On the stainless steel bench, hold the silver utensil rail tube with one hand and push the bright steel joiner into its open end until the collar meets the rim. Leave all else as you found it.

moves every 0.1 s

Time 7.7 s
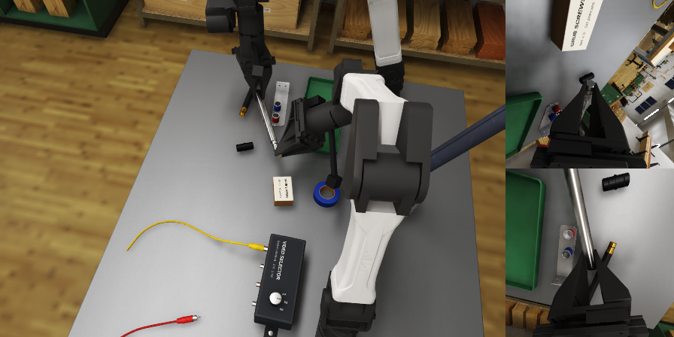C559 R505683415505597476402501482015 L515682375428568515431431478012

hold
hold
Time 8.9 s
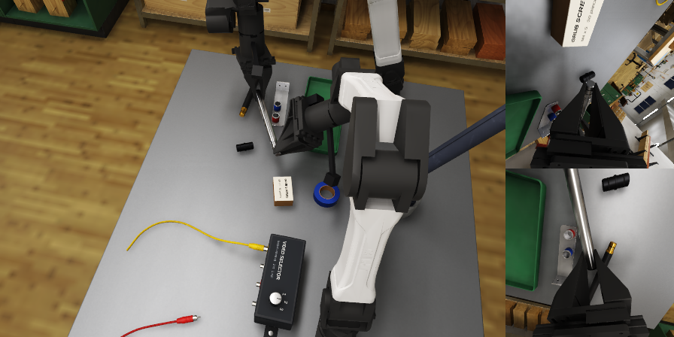C559 R506683415506597476402502482015 L515683377428567515431431477012

R509491479490498497500 L499493530513500501500
R514488471486498495500 L498489543520499501500
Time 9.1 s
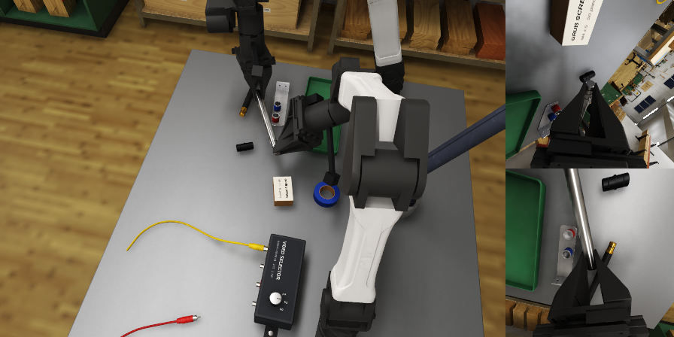C559 R506683415506597476402502482015 L514683378427567515431431477012

R519484462482497492500 L500483555527499501500
R523480453478497490500 L500478564532499500500
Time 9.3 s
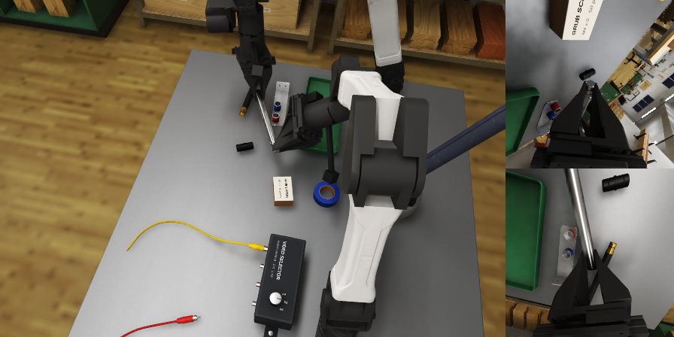C559 R506683414506597475402502482015 L514683379427566516432431476012

R528475444473496488500 L499471575539499500500
R533470436469496485500 L500463586546499500500
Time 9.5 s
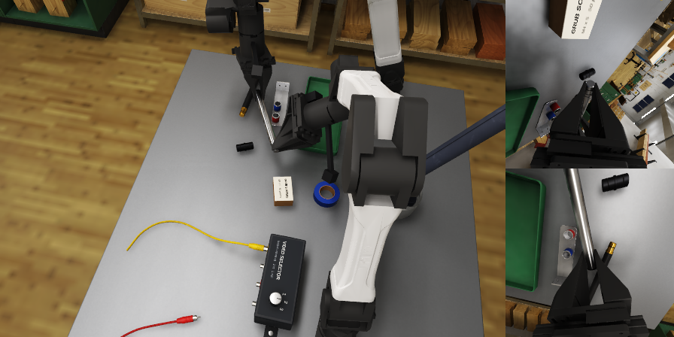C559 R506683414506597475402502482015 L514682380427566516432431475012

R539464428465496483500 L501455597554499500500
R543459421461496480500 L501447606560499500500
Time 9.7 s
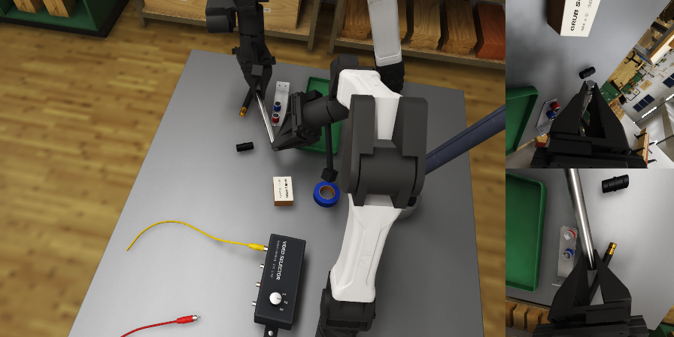C559 R506683413507596474402502482015 L513682380427566517432431475012

R547454415457496478500 L501439616566498500500
R549452412456496477500 L501435620569498500500
R549451412456496477500 L502434621570498500500
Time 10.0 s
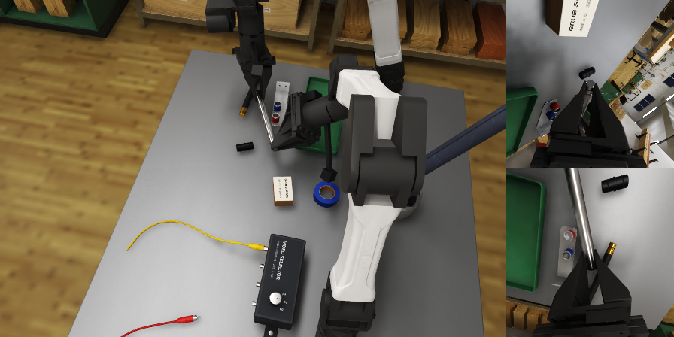C559 R506682413507596473402502482015 L513682381427566517432431476012

R545457420460496479500 L502443612564498500500
R540463429465496482500 L501453599556498500500
R534468438470496485500 L501462587548499500500
R527474448475496488500 L500471575539499500500
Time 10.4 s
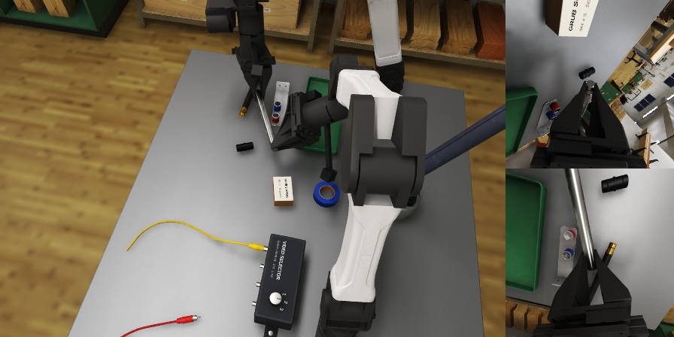C559 R506683414507596474402502482015 L513682380427566516432431477012

R521480459480497491500 L500478561531499500500
R514486470485497494500 L500486547524499500500
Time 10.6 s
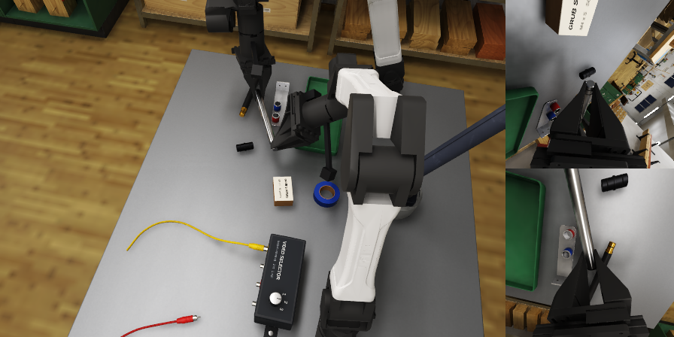C559 R505683415506597476402501482015 L513683380427567516431431478012

R509491480490498496500 L500491531516499500500
R503496490495499499500 L499497517507499500500
R498499502500500501500 L499500500499499500500
